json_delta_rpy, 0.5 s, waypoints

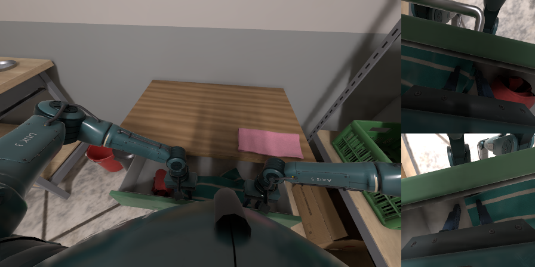R 326 -153 680, -19 11 -98, -1 99 11, 36. L 323 109 683, -19 -9 -98, -1 100 -9, 36. Base. Camera 107 12 1294, 67 10 -73, 15 -99 0

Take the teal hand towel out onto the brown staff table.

{"right": {"position": {"x": 0.1, "y": 0.0, "z": -2.0}, "rotation": {"roll": 0.3, "pitch": 0.0, "yaw": 0.1}}, "left": {"position": {"x": -0.2, "y": 0.1, "z": -4.4}}}
